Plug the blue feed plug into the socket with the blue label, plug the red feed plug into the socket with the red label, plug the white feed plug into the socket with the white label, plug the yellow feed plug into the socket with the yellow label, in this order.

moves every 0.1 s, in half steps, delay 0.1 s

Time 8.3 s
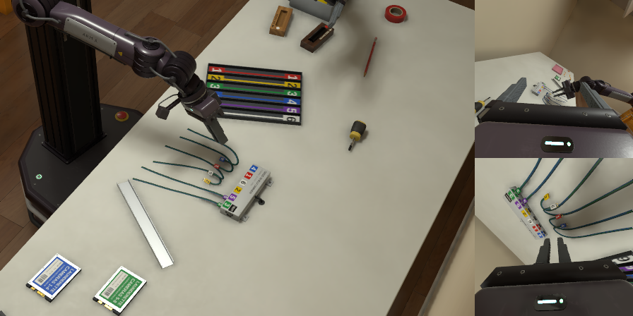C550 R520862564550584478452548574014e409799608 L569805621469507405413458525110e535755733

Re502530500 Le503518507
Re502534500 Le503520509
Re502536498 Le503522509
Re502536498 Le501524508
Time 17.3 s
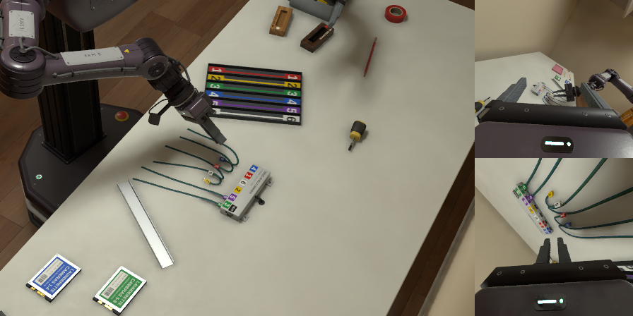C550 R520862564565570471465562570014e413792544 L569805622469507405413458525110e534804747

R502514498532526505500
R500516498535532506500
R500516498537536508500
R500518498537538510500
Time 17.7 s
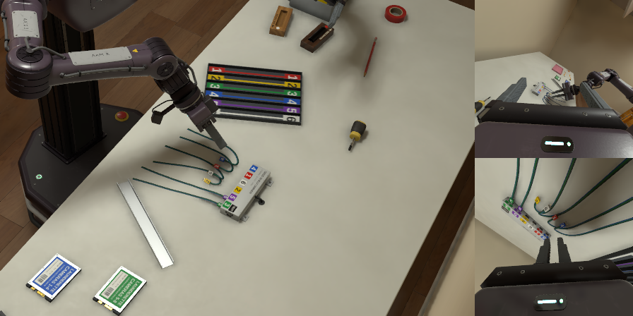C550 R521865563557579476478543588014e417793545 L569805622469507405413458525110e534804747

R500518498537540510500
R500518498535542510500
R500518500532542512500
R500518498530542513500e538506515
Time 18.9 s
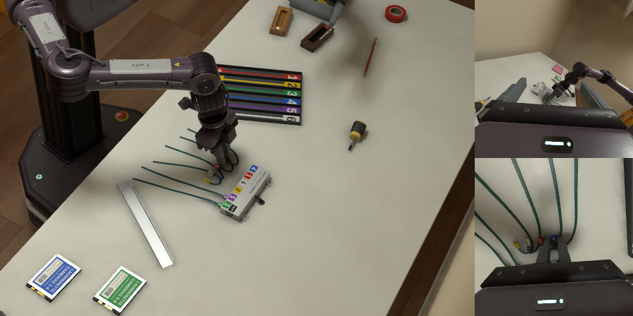C550 R523877562523597497551491585014e435800552 L569805622469507405413458525110e533805747

R498504500
hold
hold
hold
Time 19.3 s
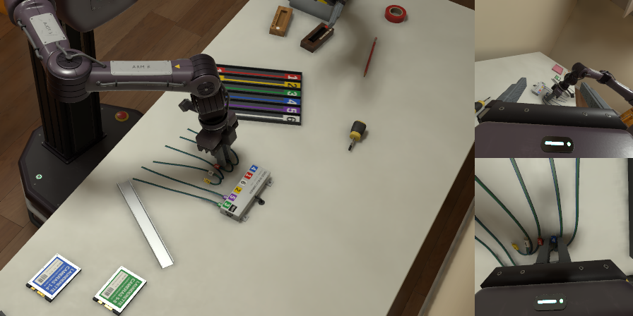C550 R523878562523597497551491586014e435800552 L569805622469507405413458525110e533805747

hold
hold
hold
hold
R498498500500502500486
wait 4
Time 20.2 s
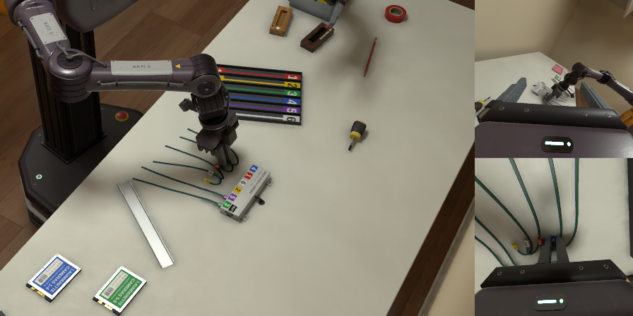C550 R523878562523597496552491585009e435800552 L569805622469507405413458525110e533805747

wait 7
R496500501
hold
hold
R496496499
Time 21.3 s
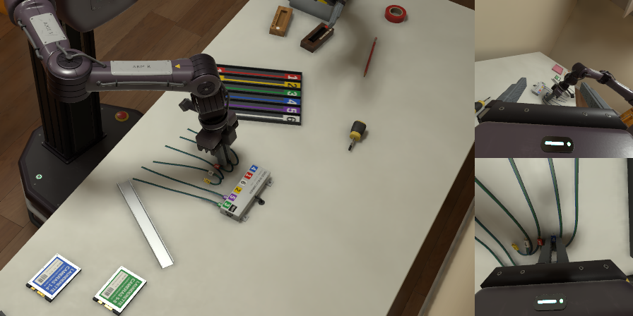C550 R523878562523597496552491585009e435800552 L569805622469507405413458525110e533805747

R496494499
R498488500
R498484500500496500500
R498484500498488500500
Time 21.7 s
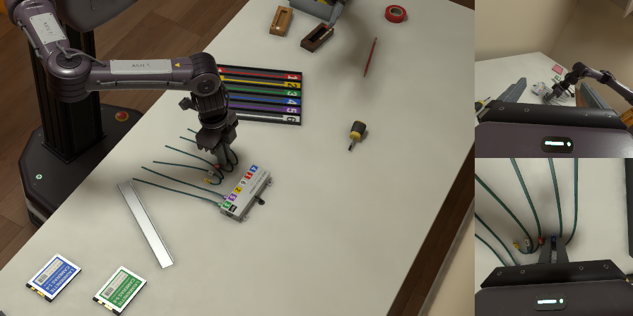C550 R523876562523597497551491585009e435800552 L569805622469507405413458525110e533805747

R498486500496476501500
R498490500491454505500
R500494500487436506500e518470511
R502496498485424506500e520456514
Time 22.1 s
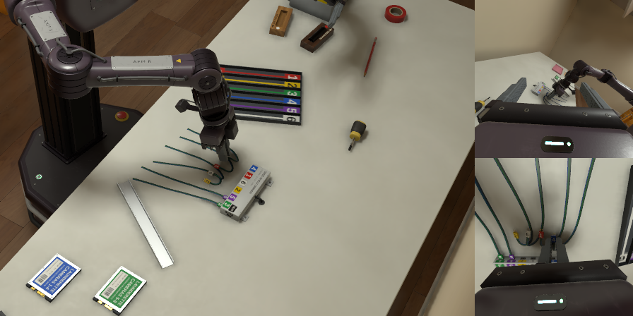C550 R523874562521598498527496596009e436797552 L569805622469507405413458525110e533805747

R503496496483416507500
R503498496485412507500
R505498497485412507500e527476521
R507496495487412506500
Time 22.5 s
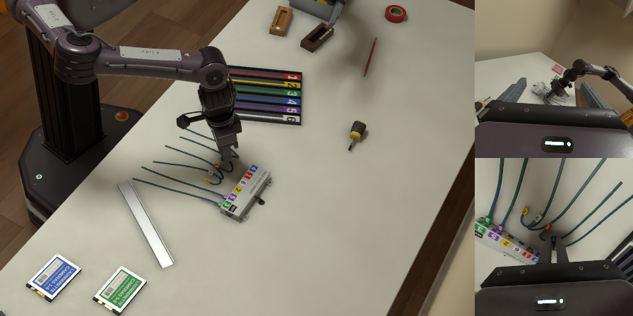C550 R524874562517599498463508593009e440790555 L569805622469507405413458525110e533804747

R507496495487412506500
R507498495487412506500
R507498495489412504500
R507498495491412505500
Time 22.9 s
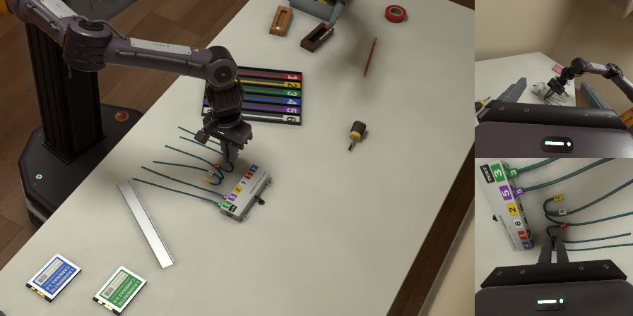C550 R527874561513599499413512548009e445785559 L569805622469507405413458525110e533804747

R507496493491412505500
R507496495491412507500
R509496495491412505500
R509498497493412505500
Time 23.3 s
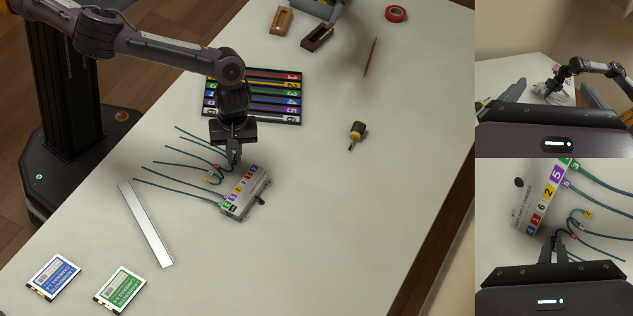C550 R529873559509600500402508482009e450781565 L569805622469507405413458525110e533804747

R507500495495412505500
R505502495497418504500e526514525
R505506497497426504500e521526518
R502510498498446502500
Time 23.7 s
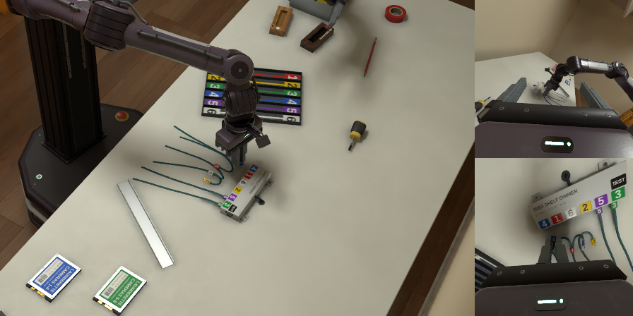C550 R531874558505600501433504426009e455780570 L569805622469507405413458525110e533804747

R502508498498466502500e518522515
R500508498500482500500
R498510500
R496508499
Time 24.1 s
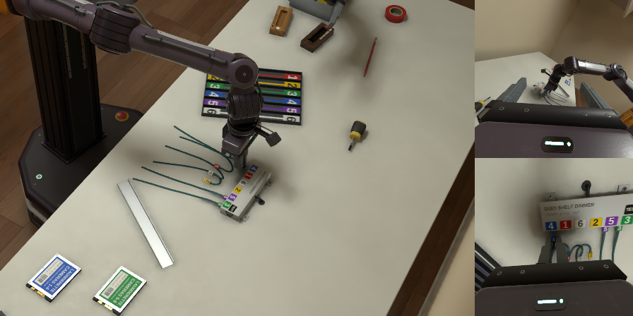C550 R532876558504600501452503413009e458784572 L569805622469507405413458525110e533804747

hold
hold
hold
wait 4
R500500500500498502500
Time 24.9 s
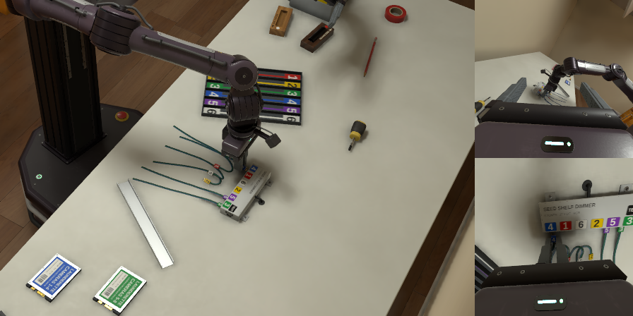C550 R532877558504600501451503413009e458785572 L569805622469507405413458525110e533804747

R504502501
R504502499
R505500497498498500500
R505498495496500501500
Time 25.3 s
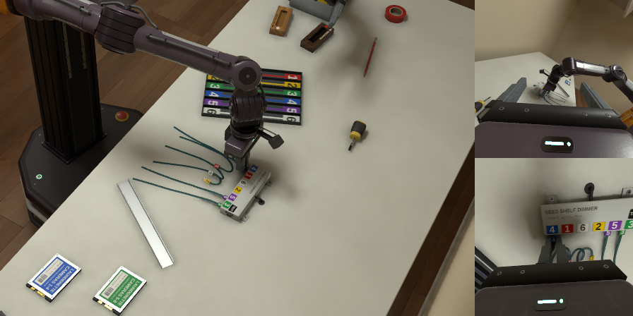C550 R534878558502600501452502412009e460786575 L569805622469507405413458525110e533804747

R507498493494500501500
R507498493494500501500
R507496493492500501500
R505496495492500501500
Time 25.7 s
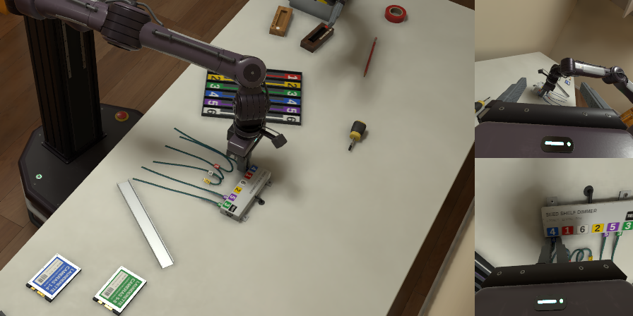C550 R534878557499600498452498412009e463788579 L569805622469507405413458525110e534804747

R505496495492500501500
R505496495490500500500
R505496495490500500500
hold
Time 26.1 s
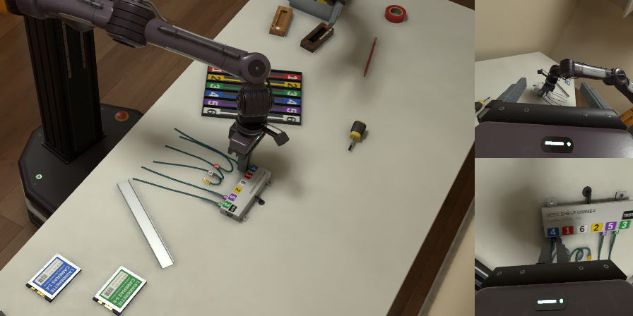C550 R534878557496600492452491413009e466789583 L569805622469507405413458525110e534805747

R505496495496498497500
hold
hold
R507496495501500494500
R509496493505500493500
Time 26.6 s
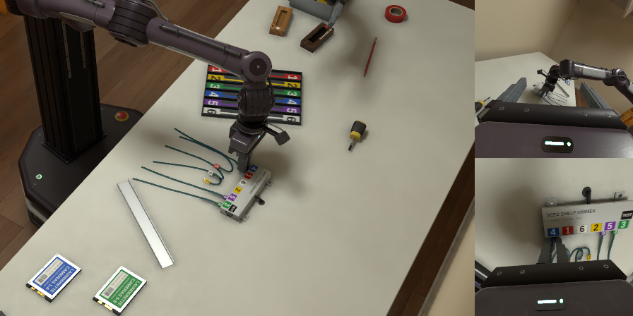C550 R534878557495600491453490413009e466789584 L569805622469507405413458525110e534805747

R510496492
R512496492
hold
R507496495499498496500
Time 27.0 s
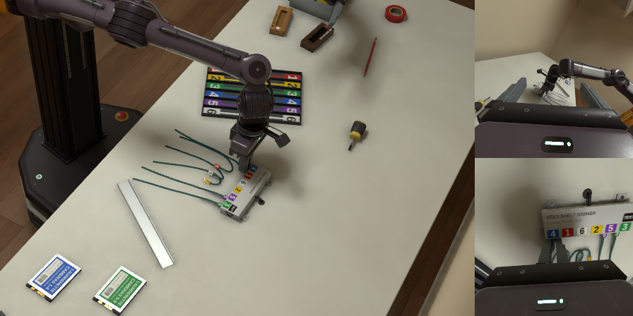C550 R535878557496600495452494412009e466790584 L569805622469507405413458525110e534805747

R505498495
R503498496
hold
hold
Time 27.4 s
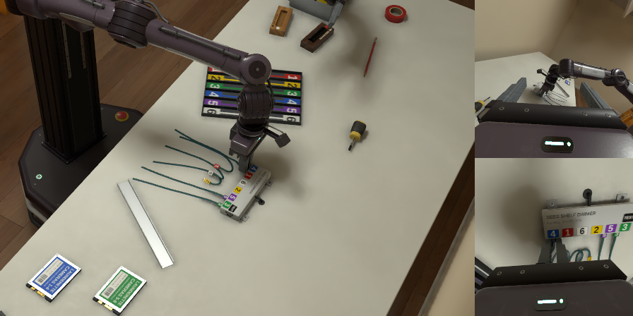C550 R535878557497600495453494412009e466790583 L569805622469507405413458525110e534805747

hold
R498498500
R496498501
hold
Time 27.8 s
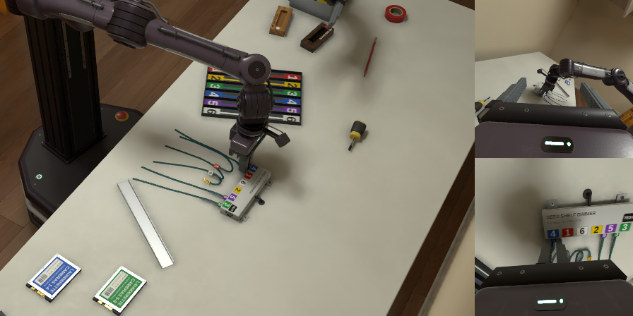C550 R535878557497600494453494412009e465789582 L569805622469507405413458525110e534805747

hold
hold
hold
hold
R496496501500500498510
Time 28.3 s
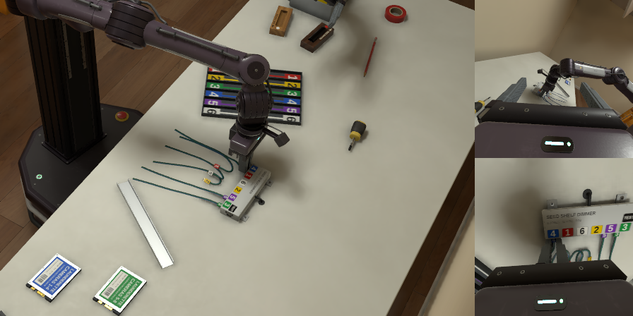C550 R535878557498600494453494412009e465788581 L569805622469507405413458525110e534804747

R496496501500500498505
R496496501500500500500
hold
hold
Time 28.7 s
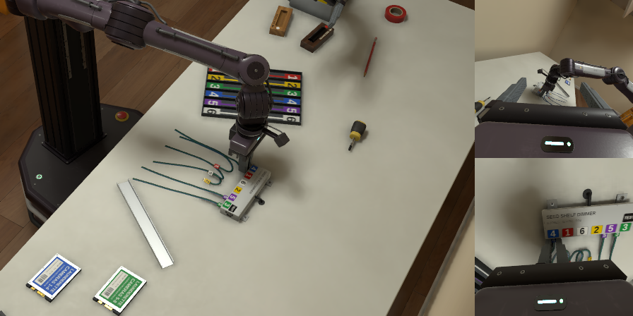C550 R535878557498600495453494412010e465788581 L569805621469507405413458525110e533804747

hold
hold
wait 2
R494500501
R492500501
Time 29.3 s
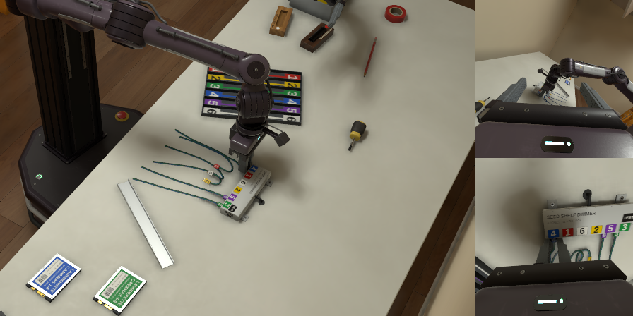C550 R535877557498600494453494412014e465788581 L569805622469507405413458525110e533804747

hold
hold
hold
R494496501
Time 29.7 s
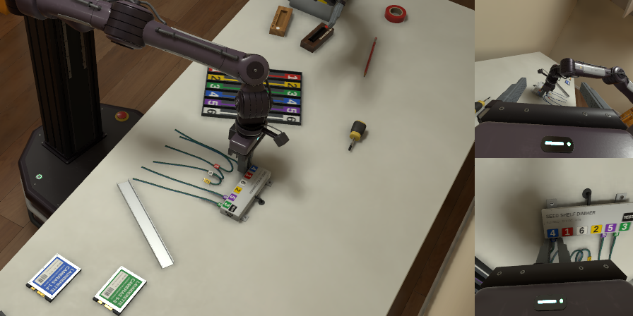C550 R535877557498600494453494412014e464788581 L569805622469507405413458525110e533804747

R494490501
R494484501
R493480503
R491480503500508498500
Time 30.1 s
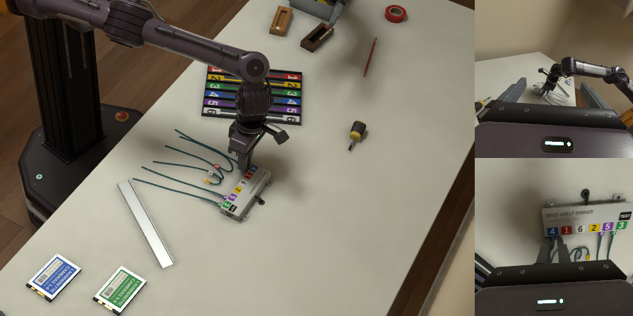C550 R535875557498600494453494412014e464786581 L569805622469507405413458525110e533804747

R488482500499520494500
R480486499498542489500
R476488500496564485500
R473490502499578480500
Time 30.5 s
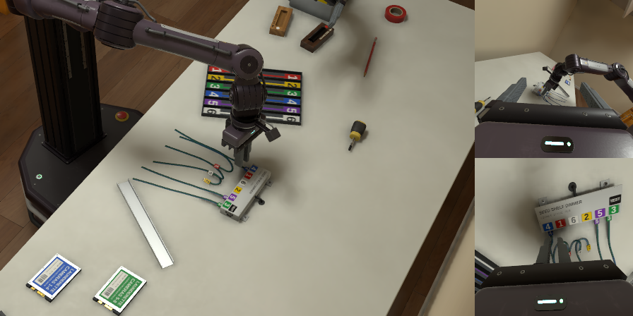C550 R532872557503600493433497426014e459783575 L569805622469507405413458525110e533804747

R473492502502584476500
R473496502504588474500
R475498502507588473500e451516455
R475500502511588473500e452516461
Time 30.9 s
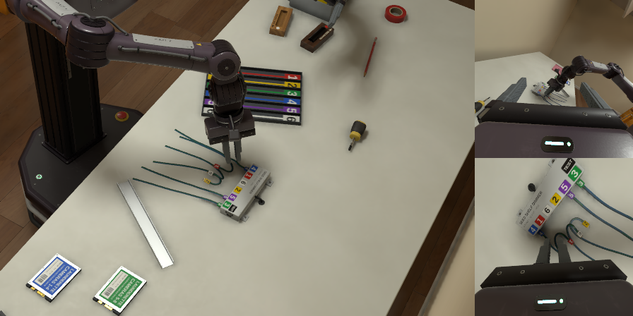C550 R527870557515598488403513482014e446784561 L569805621469507405413458525110e533804747

R475500502513588472500
R474502500515588470500
R474504500520586469500
R478504500522584467500
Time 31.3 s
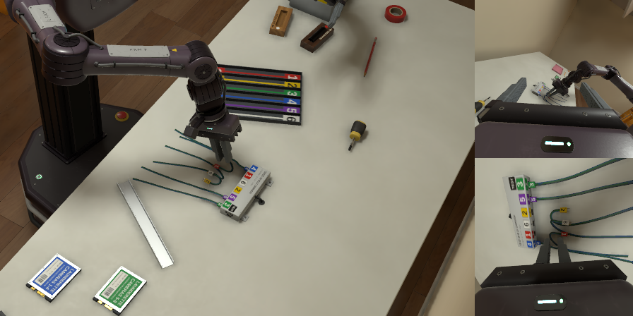C550 R522871557528595484418532547014e434788552 L569805622469507405413458525110e533804747

R482504501524582468500
R487504502524572470500e466524486
R494502501521558475500
R496500499515538484500
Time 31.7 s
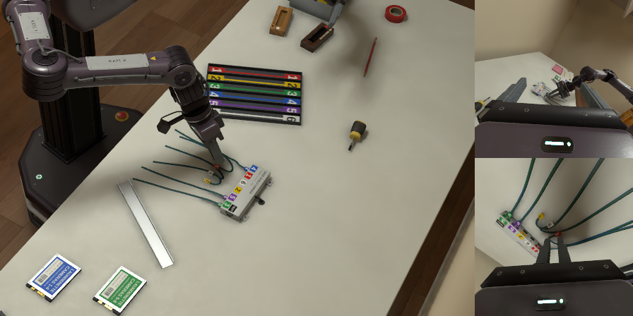C550 R519872558539590480467534588014e424795547 L569805622469507405413458525110e533804747

R498500500508520491500
hold
hold
hold
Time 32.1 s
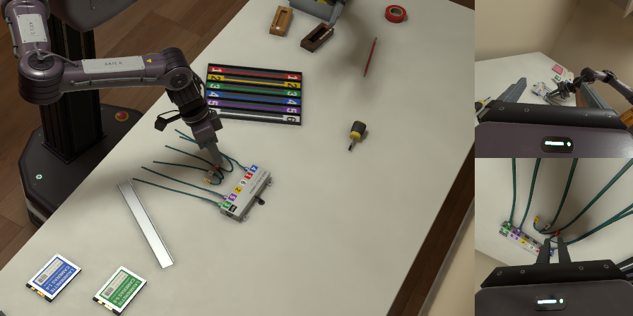C550 R519872557542588479482531593014e422797546 L569805622469507405413458525110e533804747

hold
hold
R500498500
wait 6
R498500500506508499500
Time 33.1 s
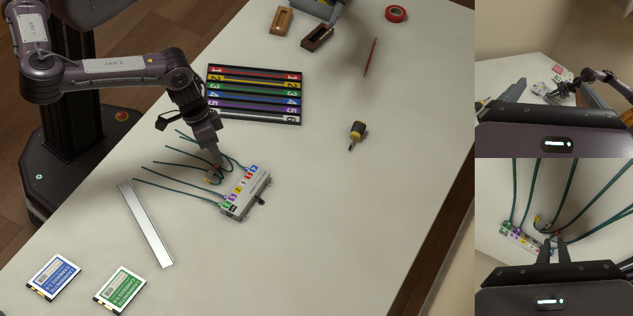C550 R519872557542588479481531593014e422797546 L569805622469507405413458525110e533804747

R498502498514518500500
R496504497522530502500
R498506498528540505500
R498508500532546505500
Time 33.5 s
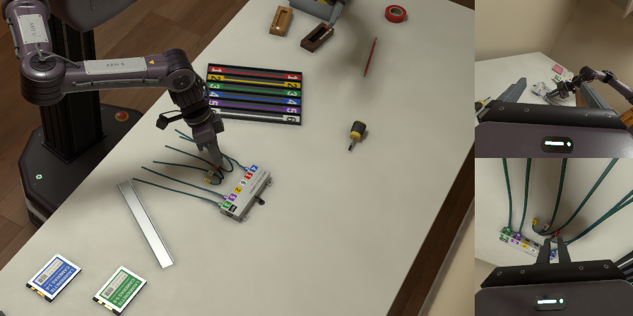C550 R520872557539590482494522597014e423798546 L569805622469507405413458525110e533804747

R498508500531550507500
R496508499531552509500
R496506499527550509500e527502511
R498508498521540508500 Le503504494
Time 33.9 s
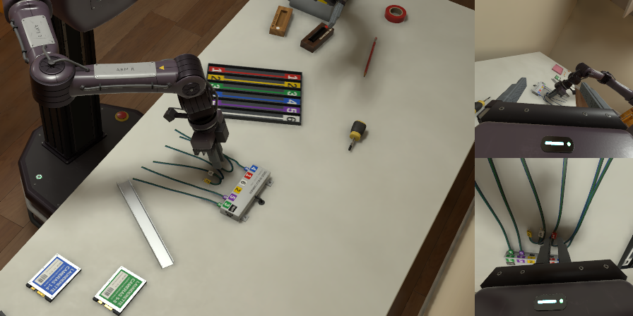C550 R520875557528596492531499595014e428801548 L569805622469507405413458525110e533804747

R500508498515528507500
R500510500508514503500e517496507
R498512500502506500500e510496504 Le503502494
R498506498
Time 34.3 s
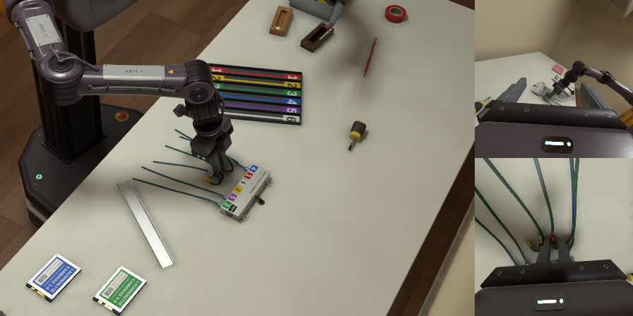C550 R520877556522597498552490585014e432800550 L569805622469507405413458525110e533805747

R498502500
R496504499
hold
hold
hold
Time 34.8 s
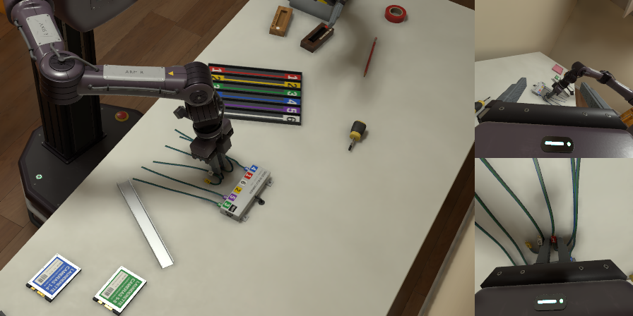C550 R520878556522597497553490584014e432800550 L569805622469507405413458525110e533804747

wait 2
R498500502504498501500
R498498502510496502500
R498498502512496502500
R496498501510496502500e508494503
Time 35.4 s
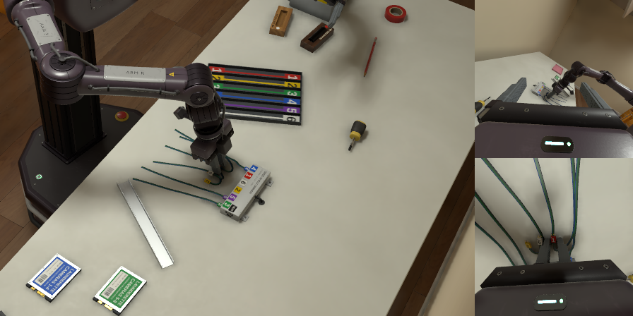C550 R520878556522598501551488585014e432800550 L569805622469507405413458525110e533804747

hold
hold
hold
hold
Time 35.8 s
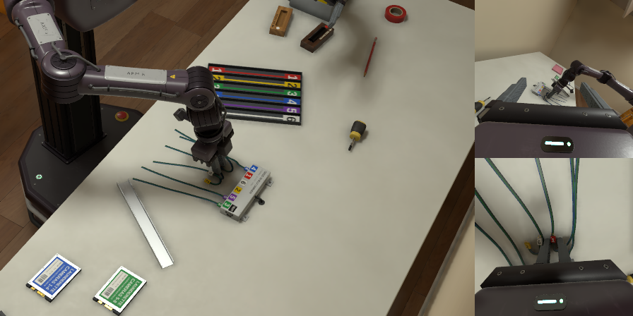C550 R520878557521598506550484585014e432800550 L569805622469507405413458525110e533804747

hold
hold
hold
R498498500500500500486
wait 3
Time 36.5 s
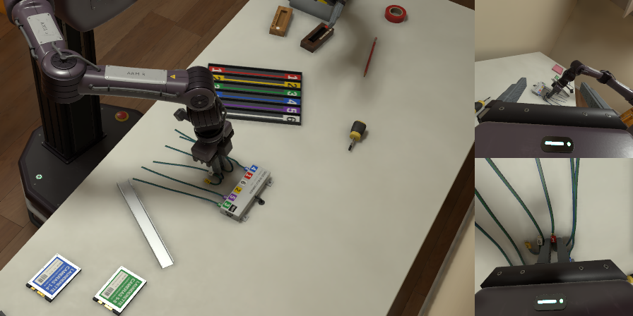C550 R520878556520598506550484585010e433799550 L569805622469507405413458525110e533804747

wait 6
R496496501
R496494501e504484503
R498490500e506478501
R498484500500498500500e506486501
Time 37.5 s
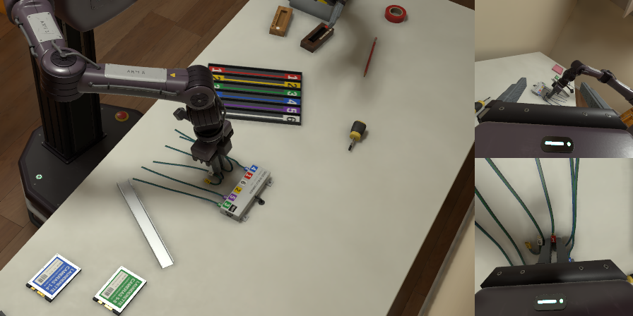C550 R520877557520598506550485585009e432798550 L569805621469507405413458525110e533804747

R498484500498488500500e504488501
R498486500496476497500
R498490500494456497500
R500492498490436496500
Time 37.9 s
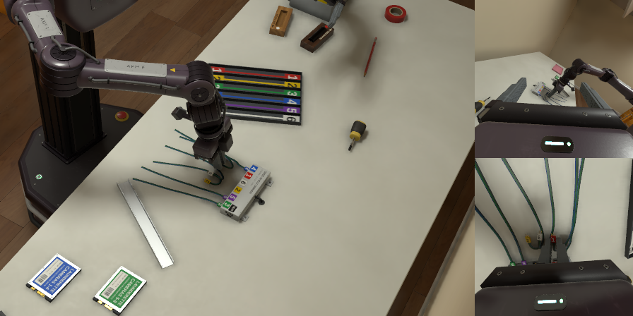C550 R520874557521598507537486592009e432795550 L569805622469507405413458525110e533804747

R500496498489424494500
R502498498489418492500
R505498497489414492500e516476511
R505498497487412492500
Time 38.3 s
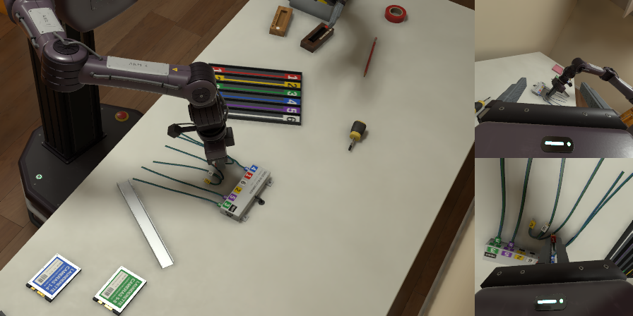C550 R521874556520597511479493598009e434792551 L569805622469507405413458525110e533804747

R507496495488412490500
R507498497488414488500
R507498495488414486500
R507498495488414486500
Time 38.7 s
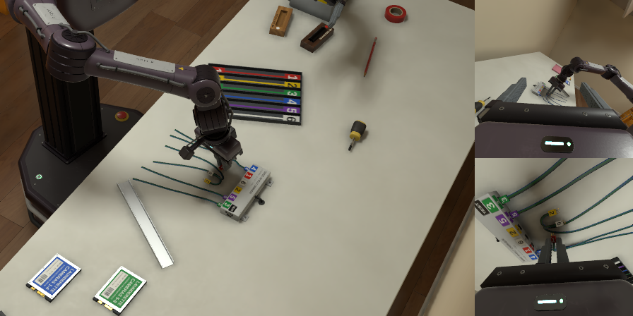C550 R523874555519597515423505563009e437787554 L569805622469507405413458525110e533804747

R507498497490412486500
R507498497488412486500
R509498495489414484500
R507498495491414482500
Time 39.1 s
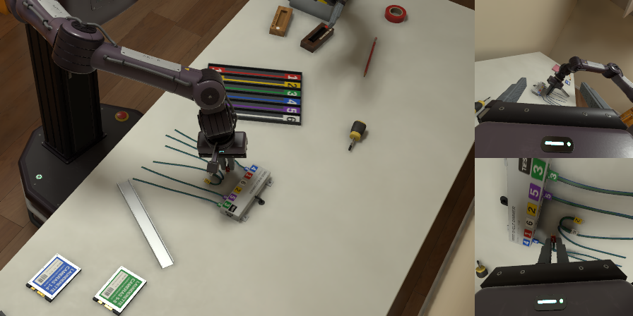C550 R525874554518597519402518501009e440784556 L569805622469507405413458525110e533804747

R507498495491414482500
R507500497489416482500e522500516
R507502497491422480500
R504508499493430483500e520516512
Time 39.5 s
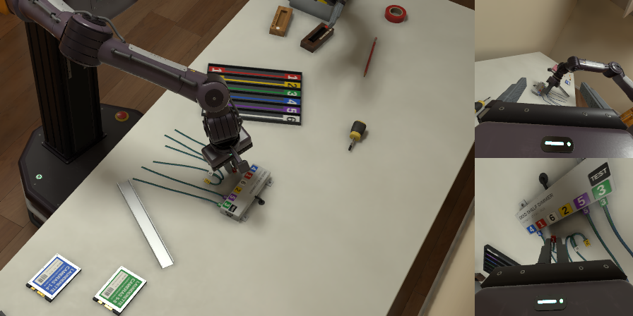C550 R528874554517596523425528440009e444782560 L569805622469507405413458525110e533804747

R503508496494448487500e519522509
R500510498495468491500e516516511
R500508500499484496500
R500508500500494498500
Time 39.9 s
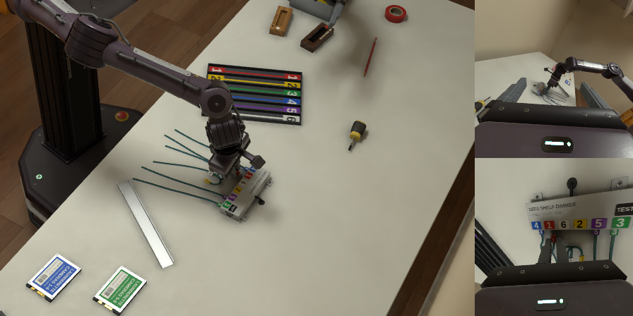C550 R529876553516595526452530418009e447784561 L569805621469507405413458525110e533804747

R498508500
hold
hold
hold
hold
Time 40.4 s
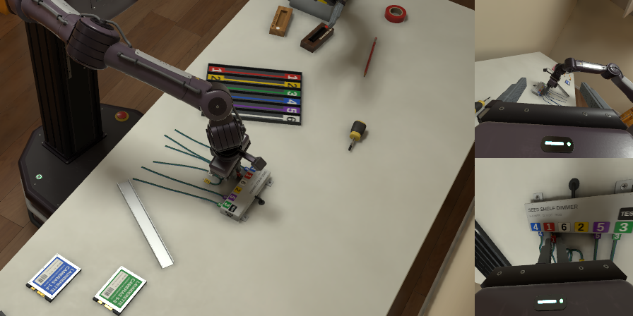C550 R529878553516595526453531417009e447785561 L569805622469507405413458525110e533804747

hold
R496500499
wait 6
R500498500
R504498499498498498500
R507500497
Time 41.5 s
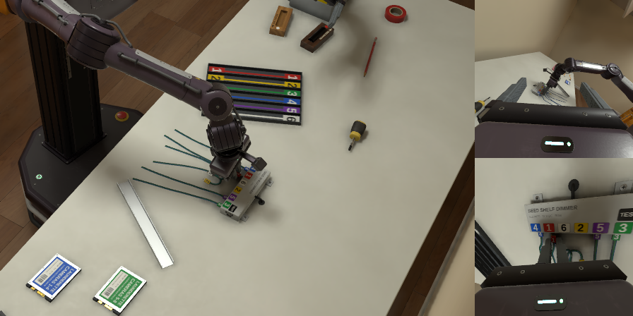C550 R530878552516595526453531417009e448785562 L569805622469507405413458525110e533804747

R505500497496500499500e516516513
R505498497494500499500
R509498495494500499500
R509498493492500501500
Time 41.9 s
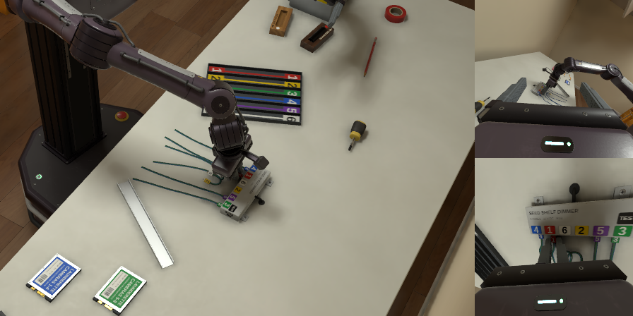C550 R531878552516596523454528416009e449786563 L569805622469507405413458525110e533804747

R507498493492500501500
R507498493492500501500
R505498495489500502500
R505498497489500502500e514508511
